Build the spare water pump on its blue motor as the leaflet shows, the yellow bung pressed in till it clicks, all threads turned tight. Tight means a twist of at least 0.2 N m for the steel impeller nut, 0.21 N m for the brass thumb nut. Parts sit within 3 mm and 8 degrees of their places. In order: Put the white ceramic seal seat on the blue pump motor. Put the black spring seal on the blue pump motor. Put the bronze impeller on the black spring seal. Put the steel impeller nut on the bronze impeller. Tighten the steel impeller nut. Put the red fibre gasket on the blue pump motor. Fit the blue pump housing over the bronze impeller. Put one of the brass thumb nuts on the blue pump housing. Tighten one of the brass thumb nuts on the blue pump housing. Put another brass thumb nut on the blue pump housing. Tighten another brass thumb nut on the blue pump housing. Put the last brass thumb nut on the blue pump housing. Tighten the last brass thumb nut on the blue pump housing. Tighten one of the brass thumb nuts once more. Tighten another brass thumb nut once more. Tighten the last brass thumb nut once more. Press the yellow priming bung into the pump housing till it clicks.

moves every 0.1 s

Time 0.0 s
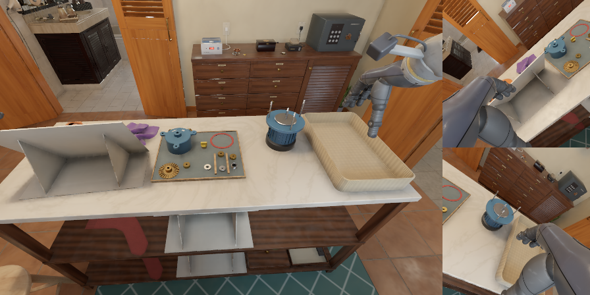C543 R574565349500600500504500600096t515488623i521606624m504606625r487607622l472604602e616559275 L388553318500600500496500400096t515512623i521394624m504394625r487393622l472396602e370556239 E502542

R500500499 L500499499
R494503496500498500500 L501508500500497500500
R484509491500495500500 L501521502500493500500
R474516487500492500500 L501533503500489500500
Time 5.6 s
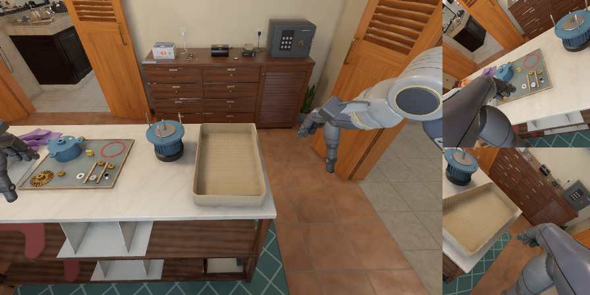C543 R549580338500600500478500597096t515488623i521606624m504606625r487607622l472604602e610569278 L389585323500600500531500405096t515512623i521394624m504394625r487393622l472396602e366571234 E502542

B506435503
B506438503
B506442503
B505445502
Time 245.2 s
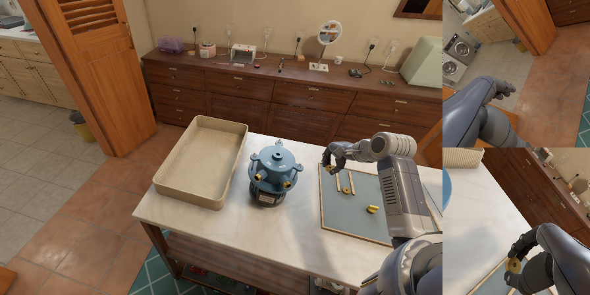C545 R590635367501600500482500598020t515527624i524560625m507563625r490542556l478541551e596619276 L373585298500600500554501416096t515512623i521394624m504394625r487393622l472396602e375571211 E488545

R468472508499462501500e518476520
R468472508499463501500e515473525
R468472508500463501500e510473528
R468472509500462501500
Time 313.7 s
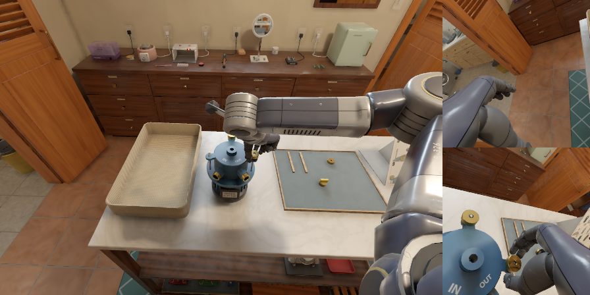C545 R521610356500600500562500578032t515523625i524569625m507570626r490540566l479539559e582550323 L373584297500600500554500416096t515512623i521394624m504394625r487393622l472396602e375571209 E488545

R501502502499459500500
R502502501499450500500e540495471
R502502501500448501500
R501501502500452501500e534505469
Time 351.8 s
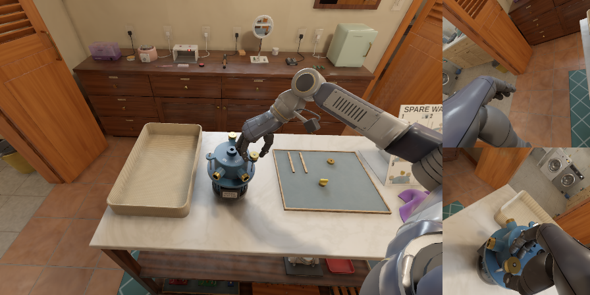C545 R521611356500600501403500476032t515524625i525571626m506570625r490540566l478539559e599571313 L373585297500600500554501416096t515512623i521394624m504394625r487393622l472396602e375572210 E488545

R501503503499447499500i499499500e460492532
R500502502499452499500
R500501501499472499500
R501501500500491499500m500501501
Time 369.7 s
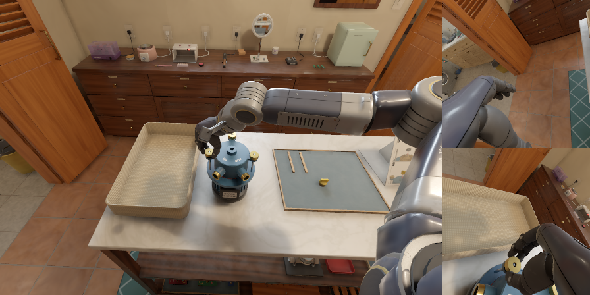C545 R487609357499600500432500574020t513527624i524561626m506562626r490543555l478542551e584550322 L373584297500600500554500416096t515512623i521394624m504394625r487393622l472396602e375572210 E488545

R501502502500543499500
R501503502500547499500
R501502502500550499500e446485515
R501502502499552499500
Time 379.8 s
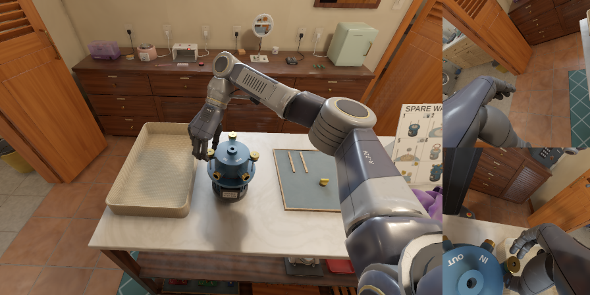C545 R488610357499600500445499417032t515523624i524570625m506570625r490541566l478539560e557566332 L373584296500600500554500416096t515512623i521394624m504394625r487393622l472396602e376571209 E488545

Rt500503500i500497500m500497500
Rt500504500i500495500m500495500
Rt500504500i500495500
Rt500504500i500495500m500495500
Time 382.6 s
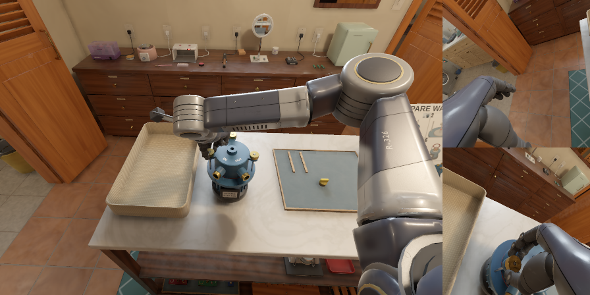C545 R488610357499600500543500590020t515529624i524563625m507563625r490543556l478542551e556545330 L373584297500600500554500416096t515512623i521394624m504394625r487393622l472396602e375571210 E488545

R501502501500517499500t500499500i501500500m500500499
Rt500498500i500502500m500502500
Rt500497500i500503500m500503500
Rt500497500i500504500m500504500
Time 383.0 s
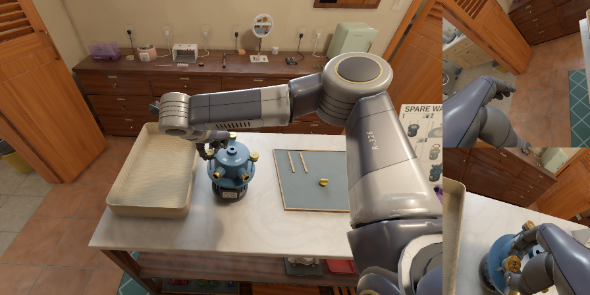C545 R488610357500600500556500583025t515526624i525565626m507566625r490543556l478542551e551545331 L373585296500600500554501416096t515512623i521394624m504394625r487393622l472396602e375572210 E488545

Rt500497500i500505500m500504500r500499502l500499502
Rt500499500m500503500r500499504l501498503
Ri499502500r500497505l501498506
Rr500499506
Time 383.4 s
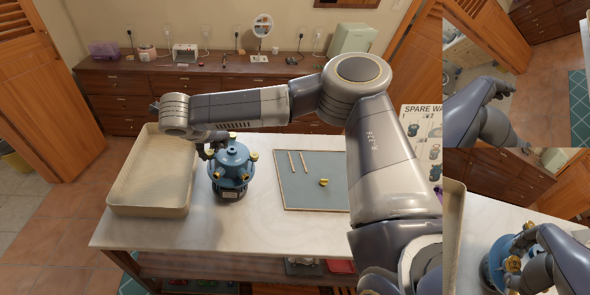C545 R488610357500600500556500583032t515524624i524570626m507570625r490541560l479540555e551545331 L373585297500600500554500416096t515512623i521394624m504394625r487393622l472396602e375572210 E488545

Rl500500503
Rr500501503l500500502
Rr500500502l500500502
Rr500500502
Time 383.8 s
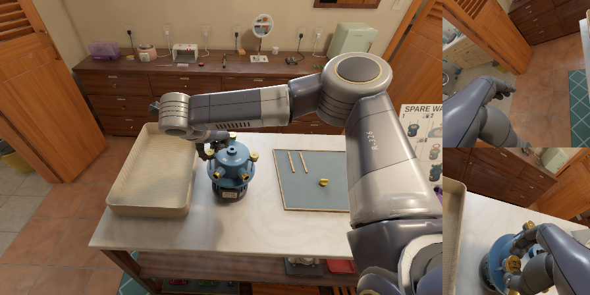C545 R488610357500600500556500583032t515524624i524570626m507570625r490540565l478539559e551545331 L373585297500600500554500416096t515512623i521394624m504394625r487393622l472396602e375572210 E488545

R501502502500487501500
R501502502500465501500e524490495
R502501502500452500500
R502501501500449500500e541494489
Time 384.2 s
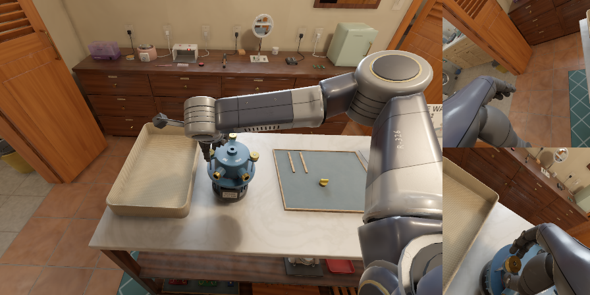C545 R488610357500600500506500600032t515524624i524570626m507570625r490540566l478539559e563544329 L373585297500600500554500416096t515512623i521394624m504394625r487393622l472396602e375572210 E488545

R502502501499449500500
R501502502500449501500e536504487
R500502502500453501500e528501488
R500501502500458501500
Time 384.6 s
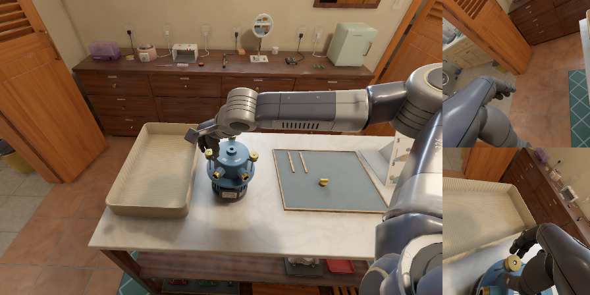C545 R488610357501600500438500578032t515524624i524570626m507570625r490540566l478539559e581546323 L373584297500600500554500416096t515512623i521394624m504394625r487393622l472396602e375572210 E488545

R500501502500462501500
R501502503499463501500e507520500
R501502503499463501500e500519503
R501501503500462501500
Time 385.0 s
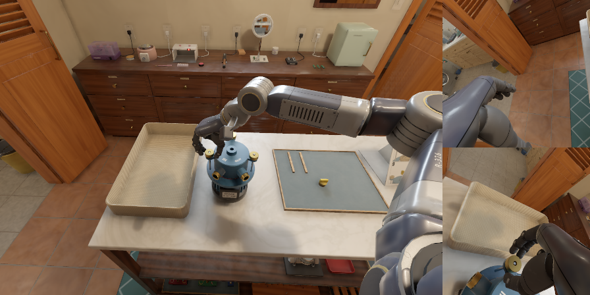C545 R488610357500600499406500533032t515524624i524570626m507570625r490540566l478539559e586557322 L373585297500600500554500416096t515512623i521394624m504394625r487393622l472396602e375572210 E488545

R501501502501459500500e485524509
R501502502500455500500e476516513
R500502502500451500500
R500502502501449500500
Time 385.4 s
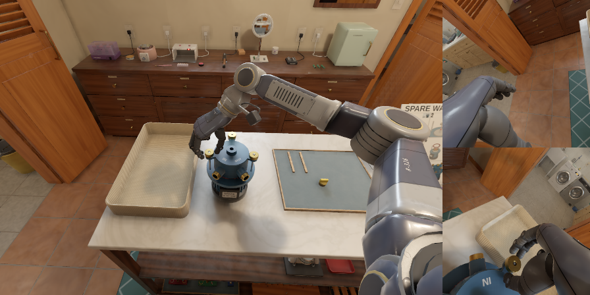C545 R487610357499600500407499465032t515524624i524570626m507570625r490540566l478539559e577567327 L373584296500600500554501416096t515512623i521394624m504394625r487393622l472396602e375572209 E488545

R501502502500448500500e448496517
R501502502500449499500
R500501502501464499500
R500501502501485500500
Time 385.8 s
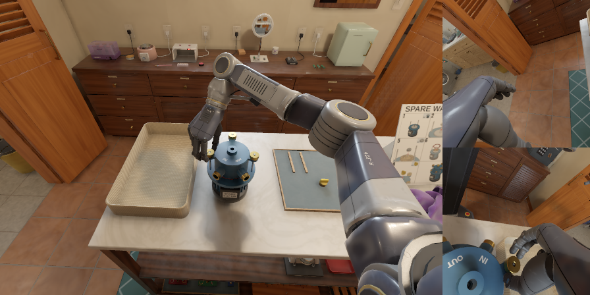C545 R488610357499600500444499417032t515524624i524570626m507570625r490540566l478539559e557567332 L373585296500600500554500416096t515512623i521394624m504394625r487393622l472396602e376572209 E488545

hold
R503502503500500499500t500502500i500497500m500498500
R502502503t500505500i500494500m500495500
Ri500494500
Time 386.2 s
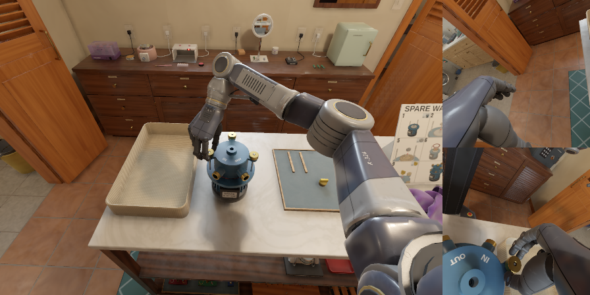C545 R488610357500600500445500417025t515527624i524566626m507567625r490540566l478539559e556567332 L373584296500600500554501416096t515512623i521394624m504394625r487393622l472396602e375571209 E488545

Rt500505500i500494500m500495500
Rt500499500i500494500m500495500
Rt500501500i500498500m500499500
Rt500507498i499497498m499498498r500500499
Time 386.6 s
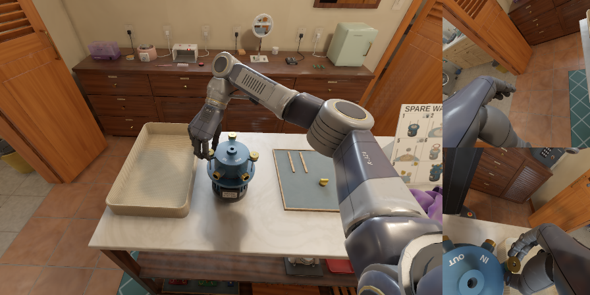C545 R488610357500600500445500417023t515526625i524563626m507564626r490540566l478539559e556567332 L373584296500600500554500416096t515512623i521394624m504394625r487393622l472396602e375572210 E488545

Rt501513497i499495498m499497498r500500497l501500497
Rt501515496i499493498m500495498
R500502502500515500500r500500497e516495498
R500502502500537500500i498492498r500500497l500500498
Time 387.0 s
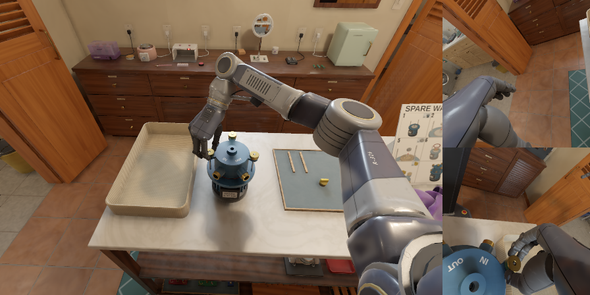C545 R488610357500600500431501427020t515529624i525564626m507563625r490540562l479540556e559566332 L373584296500600500554500416096t515512623i521394624m504394625r487393622l472396602e375571209 E488545

R501502502500549500500l500500498e551499487
R501502502500551501500r500500497l500501498
R501502502500551501500e540484485
R500502502500550501500r500501497l500501498e532469485
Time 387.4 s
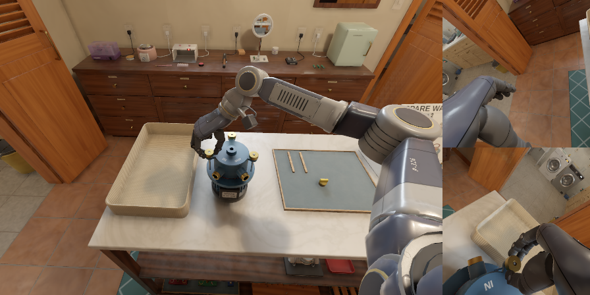C545 R487610357500600500400501496020t514529624i524564626m507564625r490540559l479540554e579566326 L373584296500600500554500416096t515512623i521394624m504394625r487393622l472396602e375572210 E488545

R500502502499546501500e519457488
R501502502499540501500
R501502502500537500500t503512497r499501498l500501498
R501502502500536500500t503511498i499493498e487459498
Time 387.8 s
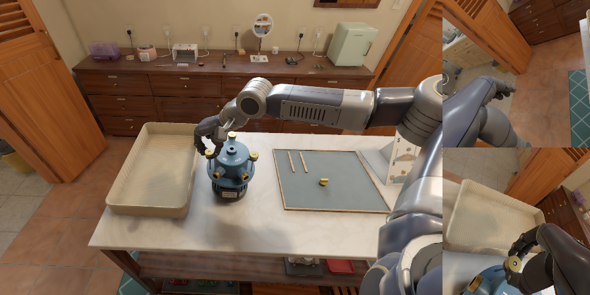C545 R488610357500600500415500553020t514529624i524563626m507564625r490542557l478542552e585549321 L373584297500600500554500416096t515512623i521394624m504394625r487393622l472396602e375571210 E488545

R501502502500535500500e486480503
R501502502500535500500t504512497r500501499e484501509
R501502502499540500500t504513496i498492497e476507514
R501502502499546500500r500501500
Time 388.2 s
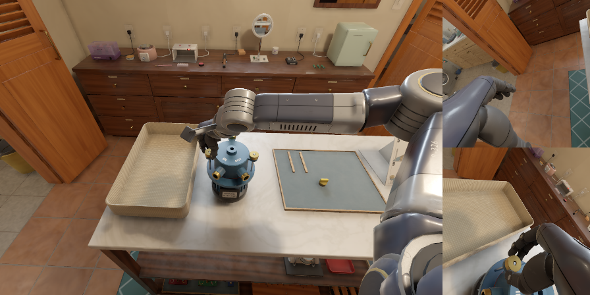C545 R488610357500600499458500591020t515529624i524564626m507564625r490542555l478542551e580549324 L373584297500600500554500416096t515512623i521394624m504394625r487393622l472396602e375571210 E488545

R500502502500550500500m499495498
R500502502500552500500e443490516
R501502502500552499500e439489512
R501502502499552499500i499492498m500496499e439492508
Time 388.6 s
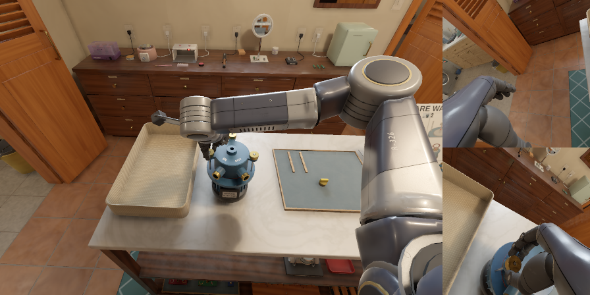C545 R488610357499600500533500595020t515529624i524563625m506563625r490543556l478542551e561546330 L373584297500600500554501416096t515512623i521394624m504394625r487393622l472396602e375571210 E488545

R501502502499539499500t501506499i500496499m500498500
R501502501499518499500t501500500i500501500m500501500
R501502501t501498500i500502500m500502500
R501502501499501500500t501497500i499503500m500503500
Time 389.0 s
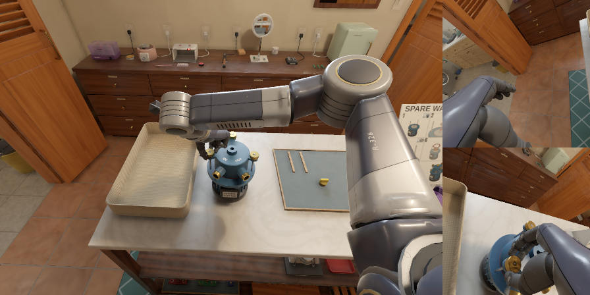C545 R488610357500600500556500583024t514526624i524565625m506565625r490543556l478542551e552547331 L373584297500600500554500416096t515512623i521394624m504394625r487393622l472396602e375571210 E488545

Rt501497500i500504500m500504500
Rt500497500
Rt500499500i500503500m500502500r500499502l500499501
Rm500501500r500498506l500499503
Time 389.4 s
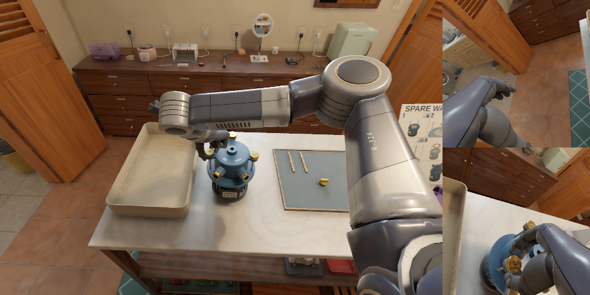C545 R488610357500600500556500583031t515524624i524569625m506569625r490542557l478541552e552547331 L373584297500600500554500416096t515512623i521394624m504394625r487393622l472396602e375571210 E488545

R501502502500487500500m500501500r500500505l500499503
R501502502500465500500r500499503l501498505e523489495
R502502502500452500500r500500502l501499503
R503502501500449500500r500500502l500500503e542495490
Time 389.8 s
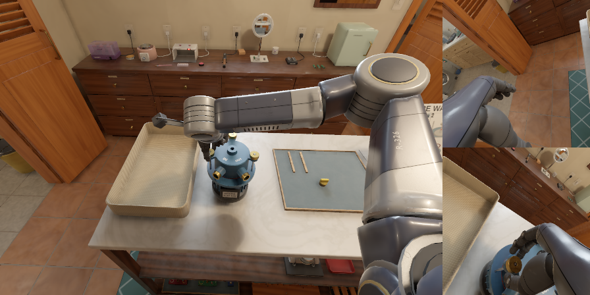C545 R488610357500600500506500600031t515524624i524570625m506569625r490541562l479539557e563545329 L373584296500600500554500416096t515512623i521394624m504394625r487393622l472396602e375571210 E488545

R502501501500449501500m501501500r500500502l500500502
R501502501499449501500r500500502e538502486
R500502502499453501500r500500502l501500501e528500487
R500501503500459501500r500500502l501500501
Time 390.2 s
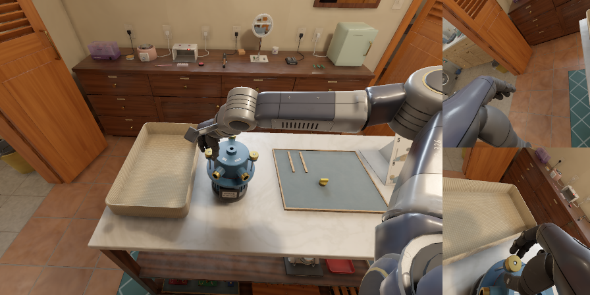C545 R487610357500600500438501578032t515524624i524570625m507570625r490541565l479539558e581547323 L373584297500600500554500416096t515512623i521394624m504394625r487393622l472396602e375571210 E488545

R500501502500462501500r500499501
R501501502500463501500r500499501
R502501502500463501500l500500501e501517502
R502502503500462500500
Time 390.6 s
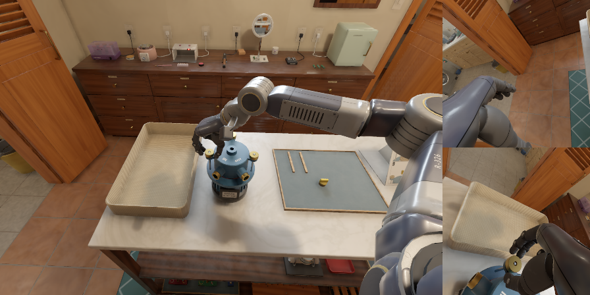C545 R488610357500600500406500533032t515524624i524570625m507570625r490540566l479539560e586558322 L373584297500600500554501416096t515512623i521394624m504394625r487393622l472396602e375572210 E488545

R501502503500458500500e484522511
R500502502500455500500
R500501502500452500500e465509516
R501502502500449500500
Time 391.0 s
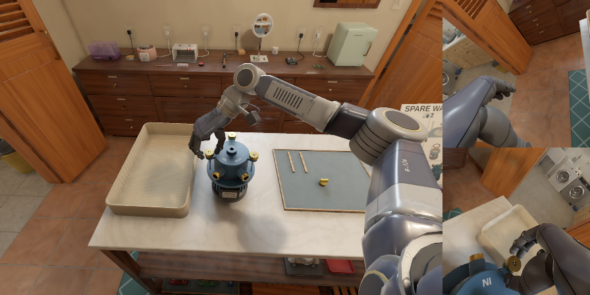C545 R488610357500600499406500465032t515524624i524570625m507570625r490540566l479539560e577568327 L373584296500600500554500416096t515512623i521394624m504394625r487393622l472396602e375572209 E488545

R501502502501448500500e449494517
R501502502501449500500
R501501502500464500500
R500501502500484499500
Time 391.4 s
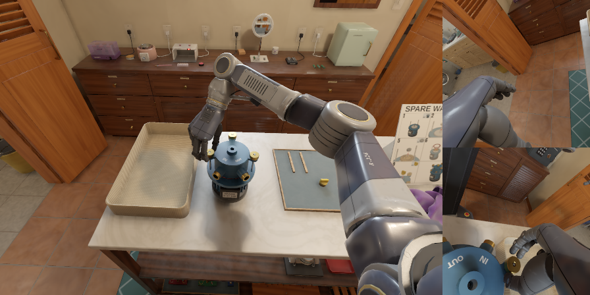C545 R488610357499600499444499417032t515524624i524570625m507570625r490540566l479539560e558568332 L373584296500600500554500416096t515512623i521394624m504394625r487393622l472396602e376572209 E488545

R502502503
Rt500501500i500498500m500499500
Rt500505500i500495500m500495500
Ri500495500
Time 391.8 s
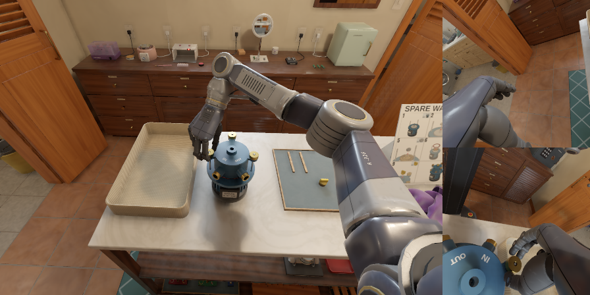C545 R488610357500600500445500417026t515526624i524567626m507567625r490540566l479539560e556567332 L373584296500600500554501416096t515512623i521394624m504394625r487393622l472396602e375571209 E488545

Rt500504500i500495500m500495500
Rt500499500i500495500m500495500
Ri500499500m500495500
Rt500505499i500498499m499499499
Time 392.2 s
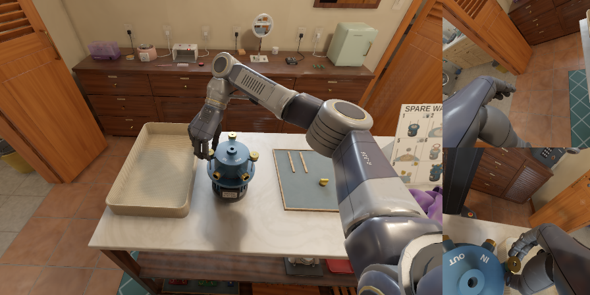C545 R488610357500600500445500417023t515525625i524564626m507563626r490540566l479539560e556567332 L373584296500600500554500416096t515512623i521394624m504394625r487393622l472396602e375571210 E488545

Rt501512498i499496499m499499499r500500498l500500498
R501502503500501500500t501513497i499495498m500498498r500500497
R500502502500516500500t501510498r500500497l501500497e518496497
R500502502500537500500t501510497i499494498m500496498r500500497
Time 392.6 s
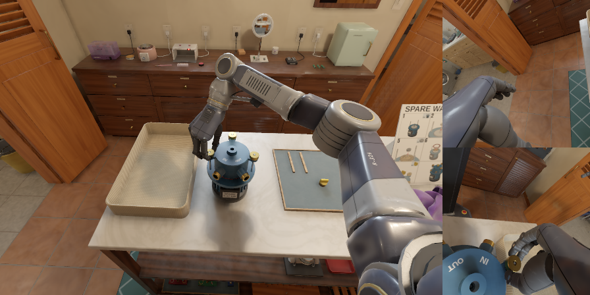C545 R488610357501600500431501428021t515529624i524564625m507564625r490540563l479539557e559567332 L373585296500600500554500416096t515512623i521394624m504394625r487393622l472396602e375572209 E488545

R501502502500548501500t501511497i499493499r500500497l501501498e550499488
R501502502500551501500m500496499r500500497l500500498
R500501502500551500500i499493498r500500497l500500498e541485484
R500502502500550501500t502512497i499492498m500494499l500500498e531473486
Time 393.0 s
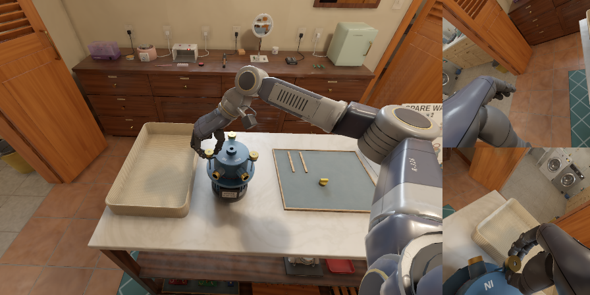C545 R487610357501600500400501496020t514529624i524563626m507564625r490540559l479540554e579566326 L373584296500600500554500416096t515512623i521394624m504394625r487393622l472396602e375572210 E488545

R500502502500546501500t503513497r500501497l500501498e520459488
R501502502500540501500i498493498l500501498
R501502502499537501500l500501498e496450494
R501502502499536501500r499501499e487453497
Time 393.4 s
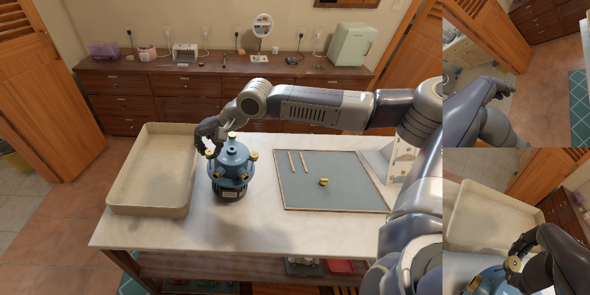C545 R488610357500600500416500553020t514529624i524563626m507563625r490541557l478541552e586550321 L373584297500600500554500416096t515512623i521394624m504394625r487393622l472396602e375572210 E488545

R500502502500535500500e486474502
R500502502500535500500e482493508
R501502502499539500500r500502499l500501499
R501502502499544500500
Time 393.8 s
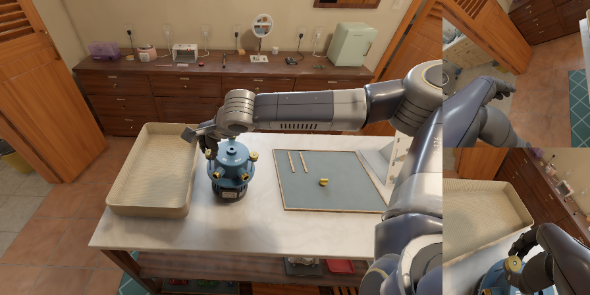C545 R488610357500600499457500590020t514529624i524564626m507563625r490543556l478542551e580545323 L373584297500600500554500416096t515512623i521394624m504394625r487393622l472396602e375572210 E488545

R500502502500548500500e451484514
R500502502500551500500
R500502502500553500500e440493512
R500502502499553499500
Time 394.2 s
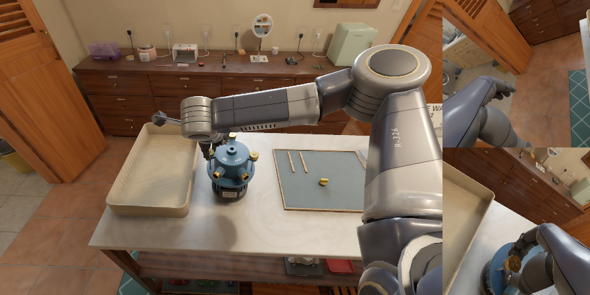C545 R488610358499600501532500595020t514528624i524563626m507563625r490543556l478542551e561542329 L373584297500600500554501416096t515512623i521394624m504394625r487393622l472396602e375571210 E488545

R501502502499541499500t502507498i499496499m500498499
R501502502499520500500t501500500i500501500m501500500
Rt500499500i500502500m500502500
Rt501498500i500503500m500503500
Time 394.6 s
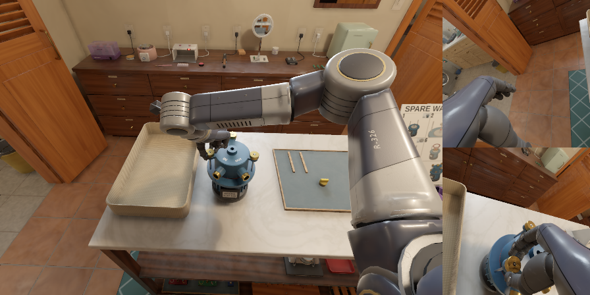C545 R488610358499600500556500583024t514526625i524565626m507565625r490543556l478542551e552544330 L373584297500600500554501416096t515512623i521394624m504394625r487393622l472396602e375571210 E488545

Rt501497500i500504500m500504500
Rt501496500i500505500m500505500r500499502l500499501
Rr500497504l501497503
Rt501500500r500499505l500499504
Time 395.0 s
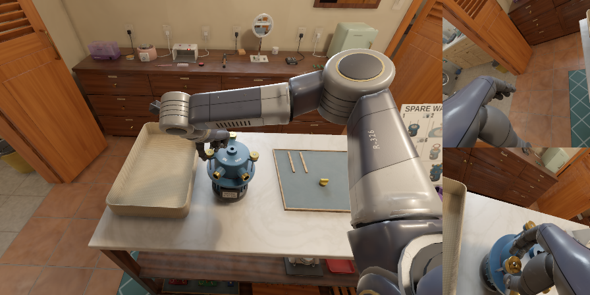C545 R488610357499600500556500583033t515522625i524570626m507570625r490541559l478540553e551544330 L373584297500600500554500416096t515512623i521394624m504394625r487393622l472396602e375571210 E488545

Rr500499503l501498504
R501502501r500500502l501499505
Rr500500502
Rr500500502
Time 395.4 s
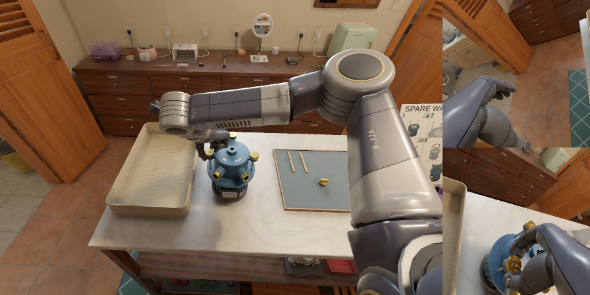C545 R488610357499600500556500583032t515523625i524570626m507570625r490541563l479539558e551544330 L373584296500600500554500416096t515512623i521394624m504394625r487393622l472396602e375571210 E488545

Rr500500502l500500502
Rm499500500r500500502
Rr500500502
R501502501500488500500e500490497
R501502502500467500500r500499501
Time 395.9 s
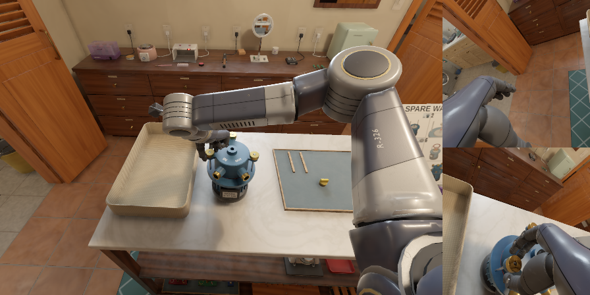C545 R488610357500600500544500590032t515523625i524570626m506570625r490541565l479539560e553543330 L373584296500600500554500416096t515512623i521394624m504394625r487393622l472396602e375571210 E488545

R502502502500453500500r500499501e536492493
R502502501500449500500e541495490
R501502501500449501500
R500502502500450501500m501501501e538505488
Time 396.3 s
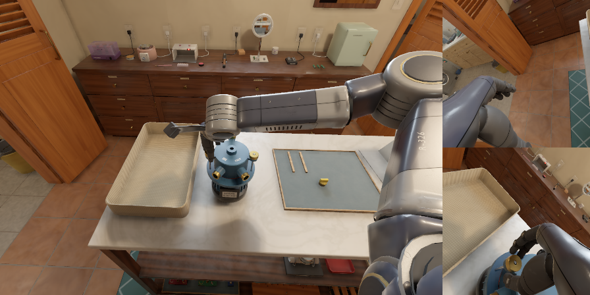C545 R488610357500600500469500595032t515523625i524570626m506570625r490540566l479539560e572543326 L373584297500600500554501416096t515512623i521394624m504394625r487393622l472396602e375571210 E488545

R501501503500453501500m501500500e529499487
R500501502500458501500
R500501502500462501500
R501501502500464501500
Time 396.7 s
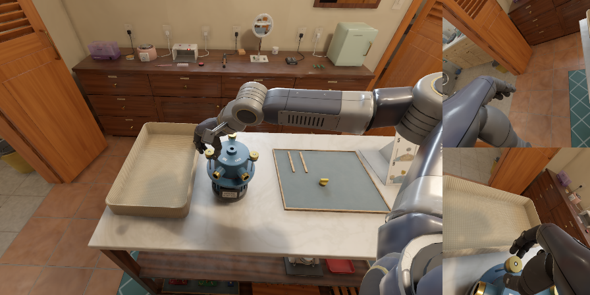C545 R487610357500600500420500559032t516523625i524570626m507570625r490540566l479539560e584549322 L373584297500600500554500416096t515512623i521394624m504394625r487393622l472396602e375571210 E488545

R502501503500465501500e503520502
R502502504500464500500t498500500e496518505
R501502503500461500500e486521510
R501502502500456500500
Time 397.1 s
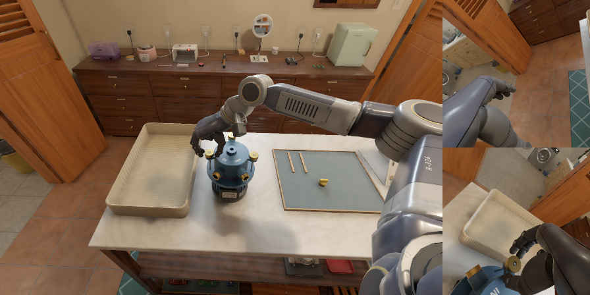C545 R487611357500600500400500507032t515523625i524570626m507570625r490540566l479539560e584562323 L373585297500600500554500416096t515512623i521394624m504394625r487393622l472396602e375572210 E488545

R501502502500453500500
R501502502500450500500e458506518
R501502502500448500500
R500502503501448500500e445491515
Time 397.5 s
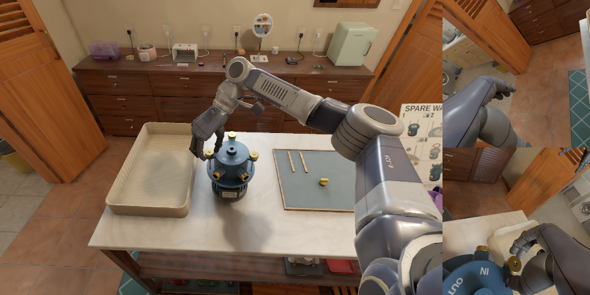C545 R488610357499600499423499436032t516524625i524570626m507570625r490540566l479539560e568568330 L373584296500600500554501416096t515512623i521394624m504394625r487393622l472396602e375572209 E488545

R500502502501458500500
R501502502500478499500
R502502502500494499500
R502502503
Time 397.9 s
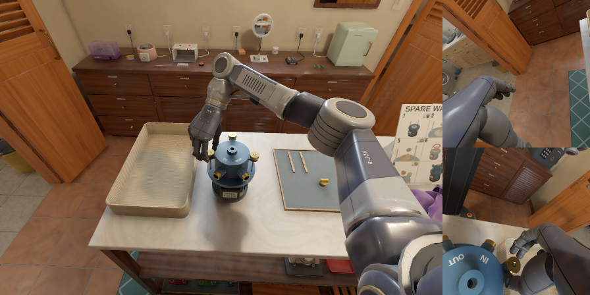C545 R488610357499600499445499417032t515523625i524570626m507570625r490540566l479539560e556566332 L373584296500600500554500416096t515512623i521394624m504394625r487393622l472396602e375571209 E488545

Rt500506500i500494500m500495500
hold
Rt500506500i500494500m500495500
Rt500501500i500494500m500495500
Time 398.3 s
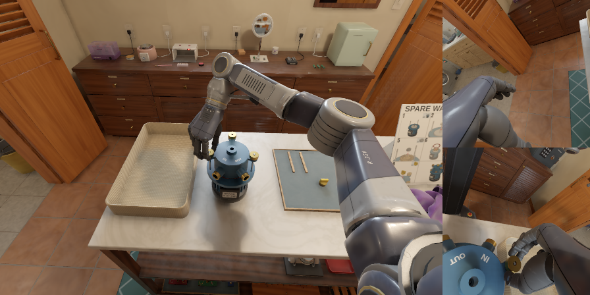C545 R488610357500600500445500417023t515527625i524564626m507565625r490540566l479539560e556566332 L373584296500600500554500416096t515512623i521394624m504394625r487393622l472396602e375571209 E488545

Rt500500499i500498500m500495500
Rt500507498i500498499m499499499
Rt501513497i499496498m499498498r500501498l500501498
Rt501514497r500500497l501500497
